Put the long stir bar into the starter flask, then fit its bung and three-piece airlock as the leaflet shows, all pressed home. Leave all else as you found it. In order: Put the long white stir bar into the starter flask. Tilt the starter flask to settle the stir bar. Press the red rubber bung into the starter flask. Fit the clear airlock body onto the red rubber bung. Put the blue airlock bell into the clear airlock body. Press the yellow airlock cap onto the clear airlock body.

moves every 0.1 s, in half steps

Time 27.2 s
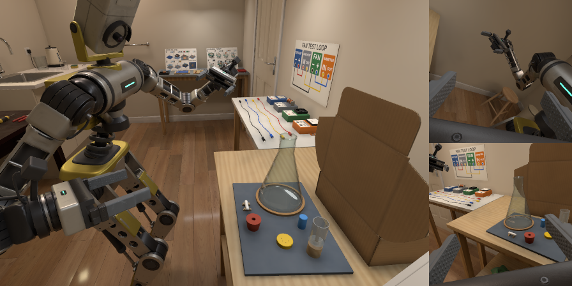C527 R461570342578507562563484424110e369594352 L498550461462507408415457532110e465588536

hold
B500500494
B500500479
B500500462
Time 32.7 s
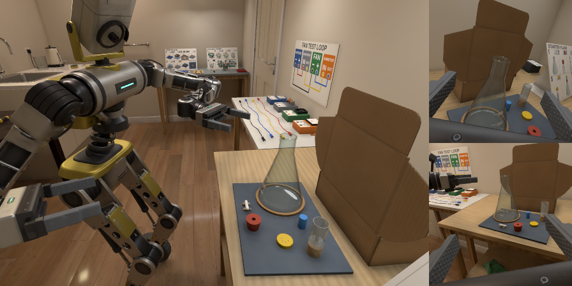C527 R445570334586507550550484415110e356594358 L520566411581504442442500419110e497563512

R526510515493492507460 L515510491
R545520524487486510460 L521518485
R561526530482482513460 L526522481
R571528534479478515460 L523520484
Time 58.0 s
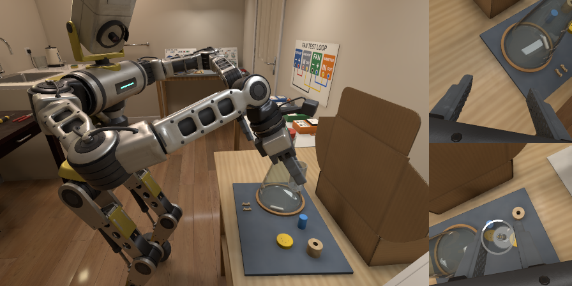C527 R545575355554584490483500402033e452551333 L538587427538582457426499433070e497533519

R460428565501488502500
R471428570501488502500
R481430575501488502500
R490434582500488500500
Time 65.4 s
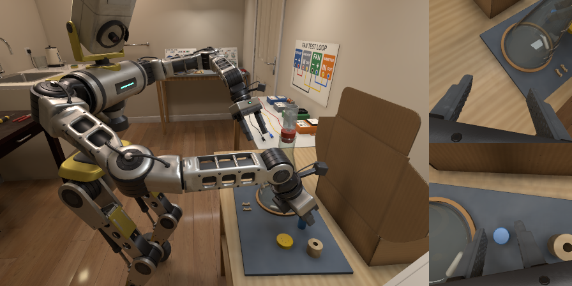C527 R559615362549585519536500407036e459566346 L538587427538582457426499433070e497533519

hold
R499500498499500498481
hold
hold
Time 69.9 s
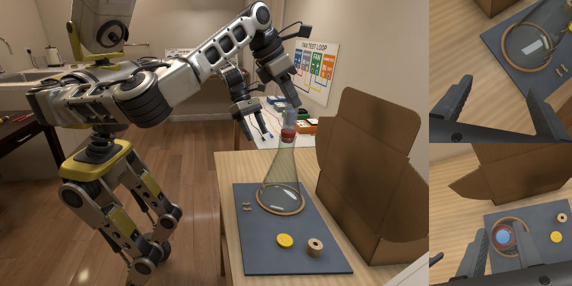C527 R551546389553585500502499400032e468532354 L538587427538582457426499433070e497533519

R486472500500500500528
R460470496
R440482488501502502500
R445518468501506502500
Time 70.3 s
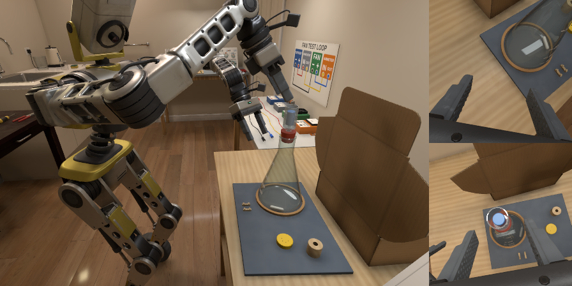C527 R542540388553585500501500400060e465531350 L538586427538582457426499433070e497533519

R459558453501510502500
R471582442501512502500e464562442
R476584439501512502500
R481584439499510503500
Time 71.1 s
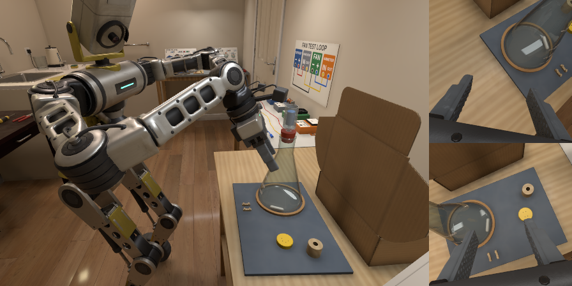C527 R534575363551586492484500401060e450551331 L538586427538582457426499433070e497533519

R506590449499512503500
R512590450501512502500
R514590454501510502500
R512586462500508500500
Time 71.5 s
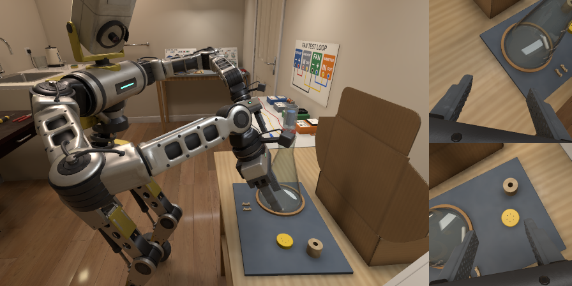C527 R537595353549587489476500403060e446558329 L538586427538582457426499433070e497533519

R509580473500506500500
R505562485
R502540496
R500520500
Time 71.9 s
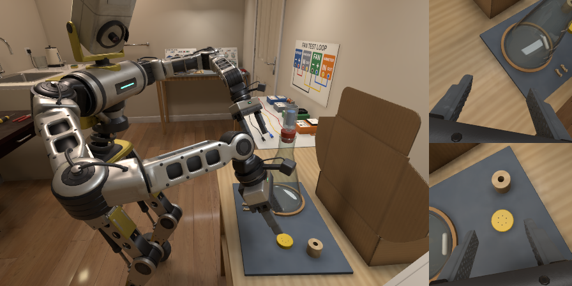C527 R537607351548587488475501403060e444563329 L538587427538582457426499433070e497533519

hold
hold
hold
R506512499
R512526497500502500500
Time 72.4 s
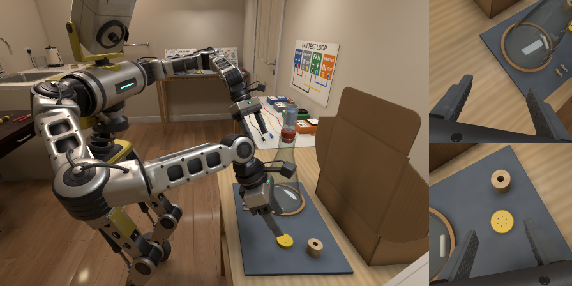C527 R538609350548587488474500403060e444564330 L538586427538582457426499433070e497533519

R517544497
R520550495
R517544494498500501500
R514532496
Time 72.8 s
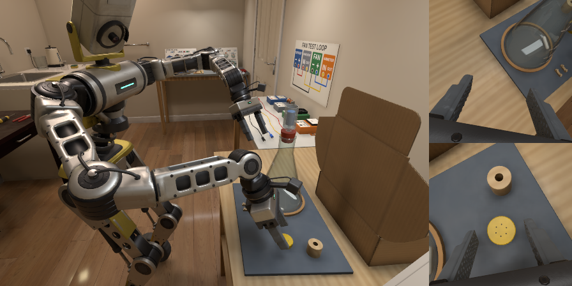C527 R542618349548587487474500404060e447567333 L538587427538582457426499433070e497533519

R511524498
R510518496
R506510499
hold
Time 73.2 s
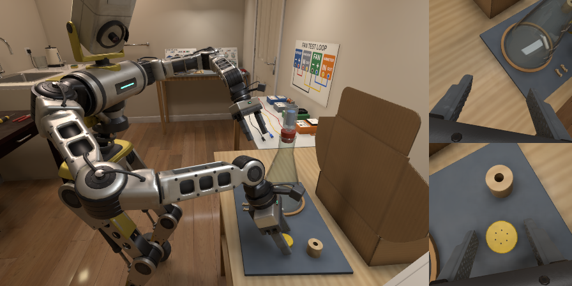C527 R544621349548587487474500404060e448569335 L538587427538582457426499433070e497533519

R500500500
R500500500500500500471
hold
hold
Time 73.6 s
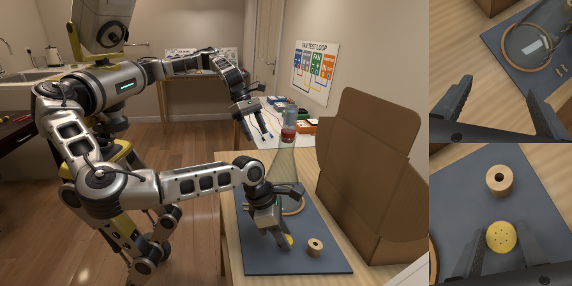C527 R544621349548587487474500404039e448569335 L538587427538582457426499433070e497533519

hold
R500496500
R500482500500500500491
R500464500
R497446507500498500500
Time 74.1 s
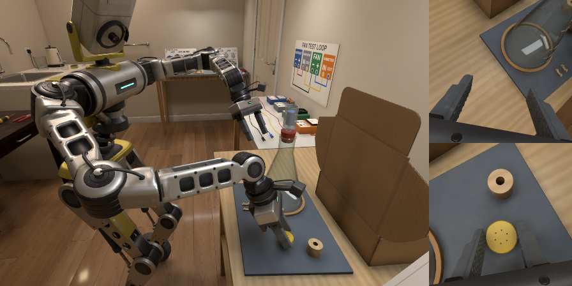C527 R544617349548587487474500404039e448568335 L538587427538582457426499433070e497533519

R494430513500496500500
R491412520500494500500
R488400526500492500500
R488396531500490500500
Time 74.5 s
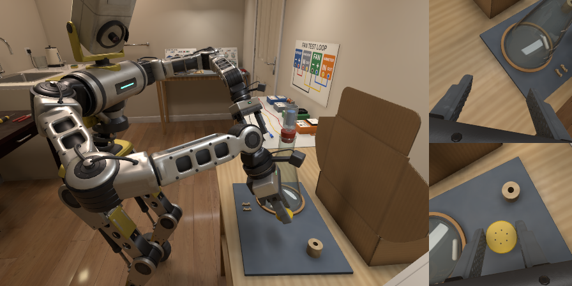C527 R542600353549587489478500402039e449561332 L538587427538582457426499433070e497533519

R488396531500490500500
R487396529500492500500
R487396529500492500500
R487398529501490502500
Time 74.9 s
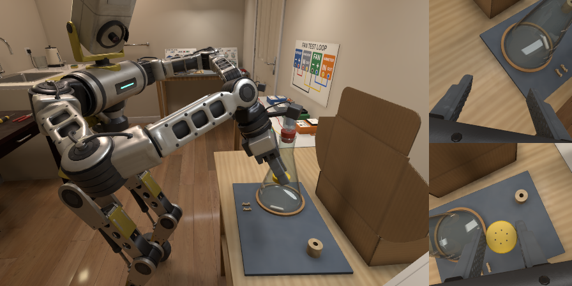C527 R539577359550586492484500401039e451552332 L538587427538582457426499433070e497533519

R490396530501490502500
R491398534500490500500
R493402542500490500500
R500410557500490500500
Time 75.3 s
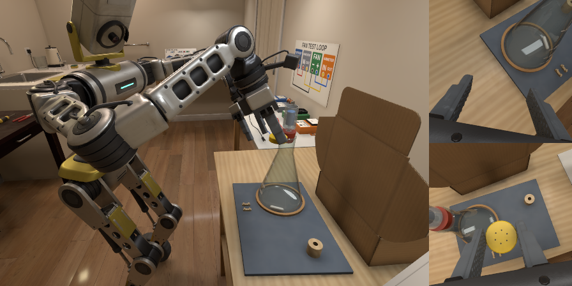C527 R537555367550587496492500400039e455542335 L538587427538582457426499433070e497533519

R507422571500490500500
R513444581500490500500
R518466583500490500500
R518486567
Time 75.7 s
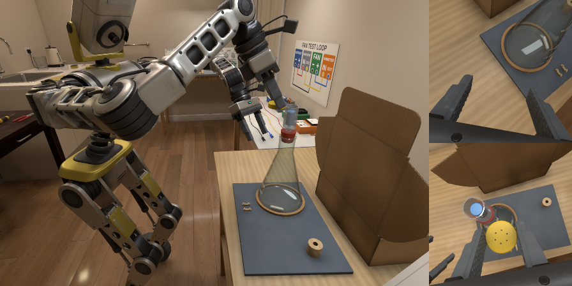C527 R539543383550587500500500400039e463533346 L538587427538582457426499433070e497533519

R514496545500496500500
R507500522
R501500506
hold
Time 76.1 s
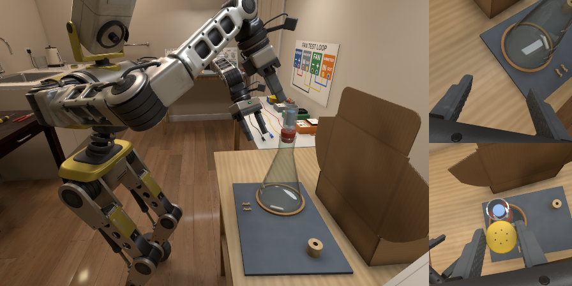C527 R541542389550587500501500400039e465532350 L538586427538582457426499433070e497533519

hold
R518502498
R535504499
R545508500
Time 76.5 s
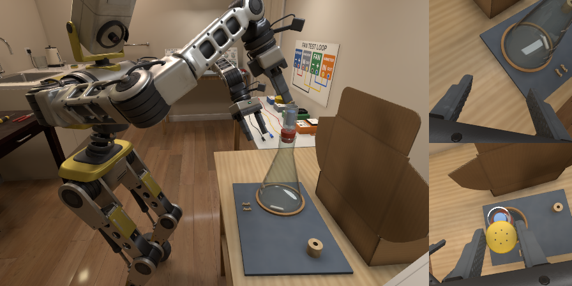C527 R546543389549587501501500400039e467531353 L538587427538582457426499433070e497533519

R543510501
R531512500501500497500
R514514500
R504520500
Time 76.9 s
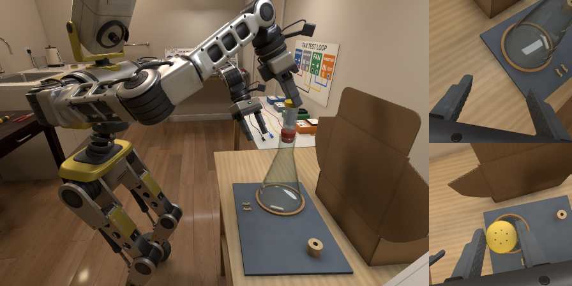C527 R551546389550587501502500400039e469532356 L538587427538582457426499433070e497533519

R500522500
R497528499499500503500
R499538498500500507500
R502538499
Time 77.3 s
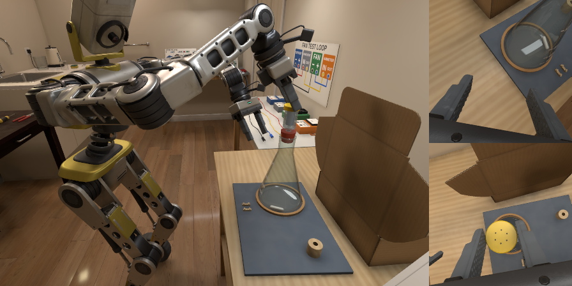C527 R551548389551586501501500400039e468533355 L537586427538582457426499433070e497533519

R499538498498500508500
R499540498499500510500
hold
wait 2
R502528499500500507500
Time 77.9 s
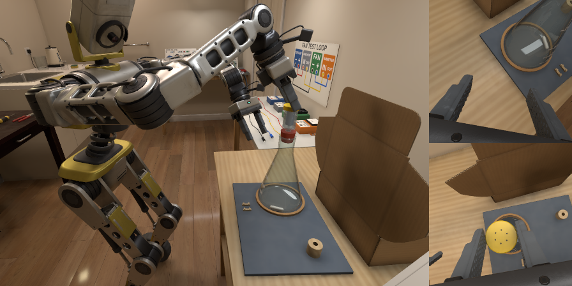C527 R551548390551586501501500400039e468534355 L537586427538582457426499433070e497533519

R502516499
R502506499500500504500
R502498499
R500492500500500500500
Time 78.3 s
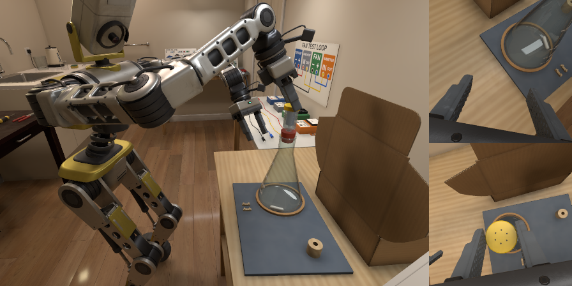C527 R551548389549587501501500400039e469533356 L538587427538582457426499433070e497533519

R500488500
hold
hold
hold
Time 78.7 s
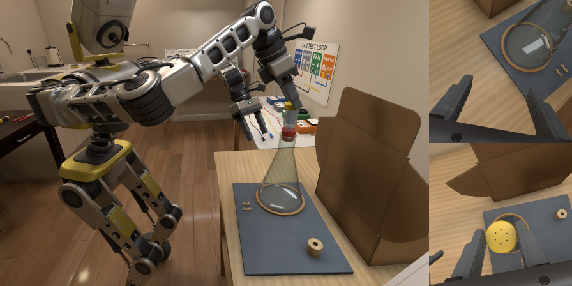C527 R551547389550587501501500400039e469532356 L538586427538582457426499433070e497533519

hold
hold
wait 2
R500502500
R500508500500500500519
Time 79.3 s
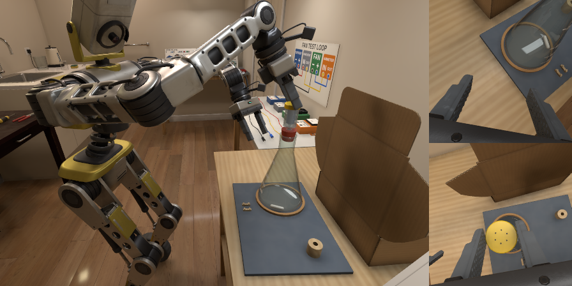C527 R551547389550587501501500400039e469532356 L538586427538582457426499433070e497533519

hold
hold
hold
R497500499
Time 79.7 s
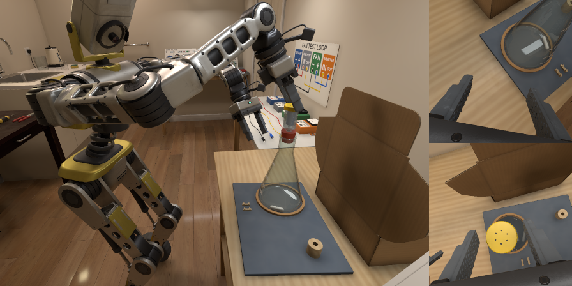C527 R551547389550587501501500400058e469533356 L538586427538582457426499433070e497533519

R494488499
R487476498
R464468499
R439472496499500498522
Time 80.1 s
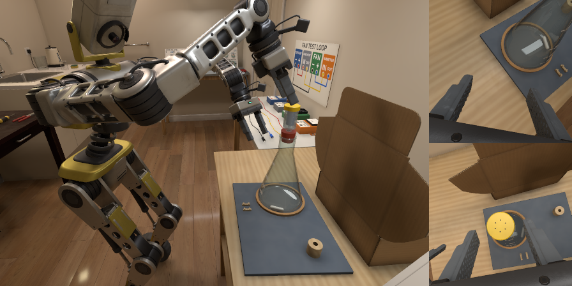C527 R546542389550587501501500400060e467531354 L538587427538582457426499433070e497533519

R419484484501500494500
R412498472501500490500
R411506463500500488500
R411508463502500487500
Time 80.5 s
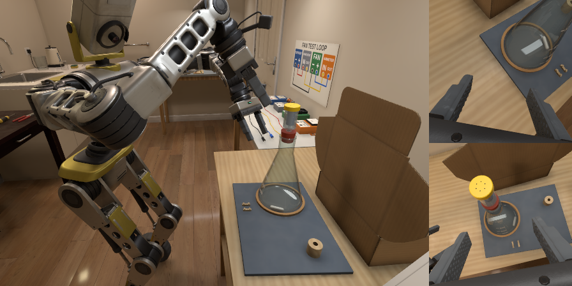C527 R527541383557582501501500400080e458535339 L538587427538582457426499433070e497533519

R417510465502500487500
R426512468500500488500
R446508477500500493500
R464506484500500496500
